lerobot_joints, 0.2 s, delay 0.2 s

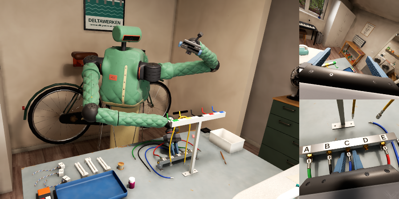R joints 67 -17 -102 91 -153 81 73, 512 499 44, 57 32 -75, 63 -76 16, 22. L joints 81 122 -43 143 79 -32 -119, 448 501 686, 99 -11 -7, -9 -95 29, 110. Torso joints 710. Camera 1735 472 784, -94 -13 -31, -16 98 8
{"right_j1.pos": 67.2, "right_j2.pos": -16.8, "right_j3.pos": -101.8, "right_j4.pos": 91.1, "right_j5.pos": -153.3, "right_j6.pos": 81.2, "right_j7.pos": 72.6, "right_grip.pos": 20, "left_j1.pos": 81.2, "left_j2.pos": 121.9, "left_j3.pos": -42.9, "left_j4.pos": 143.0, "left_j5.pos": 78.7, "left_j6.pos": -31.6, "left_j7.pos": -119.3, "left_grip.pos": 100, "t1.pos": 709.8}

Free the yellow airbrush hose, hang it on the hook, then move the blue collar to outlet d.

{"right_j1.pos": 56.6, "right_j2.pos": -6.2, "right_j3.pos": -91.4, "right_j4.pos": 95.5, "right_j5.pos": -150.9, "right_j6.pos": 55.6, "right_j7.pos": 78.5, "right_grip.pos": 20, "left_j1.pos": 81.1, "left_j2.pos": 122.0, "left_j3.pos": -42.9, "left_j4.pos": 142.9, "left_j5.pos": 79.0, "left_j6.pos": -31.6, "left_j7.pos": -119.5, "left_grip.pos": 100, "t1.pos": 709.0}
